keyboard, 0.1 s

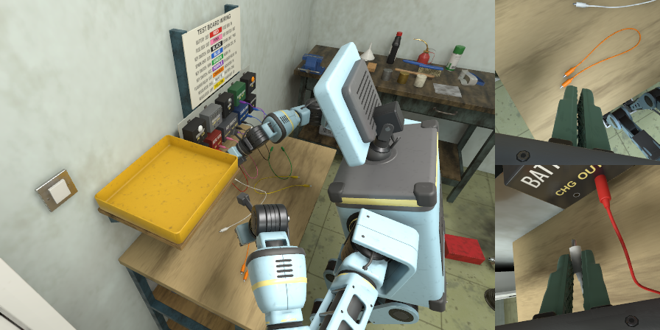R -112 799 886, -74 66 -10, 37 53 77, 11. L 15 705 485, -17 90 41, 92 0 39, 4. Base. Camera 981, 0 66 75, 100 -1 0

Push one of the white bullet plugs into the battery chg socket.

R> a5 f2 w2 x11 L> z3
